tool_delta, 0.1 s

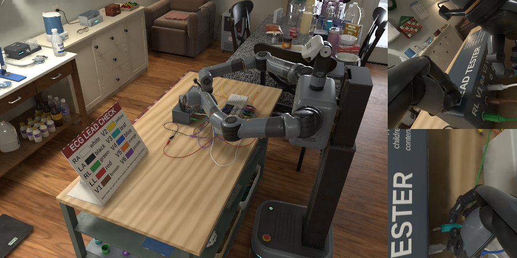R 58 1095 1750, -39 86 -32, 76 50 42, 0, tips 14 35 108, 24 53 110, 6 45 64, -14 42 57. L -44 1030 1689, -9 95 29, 28 30 -91, 0, tips 15 -48 121, 24 -52 125, 6 -53 124, -13 -51 121. Base. Camera 1129, 0 57 82, 100 0 0

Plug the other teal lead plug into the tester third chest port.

R507497505501501499501t507516492i499484487m500500500r500500500 L499504517498501500500t504480489i499518492m500510495r500500500 B500500500
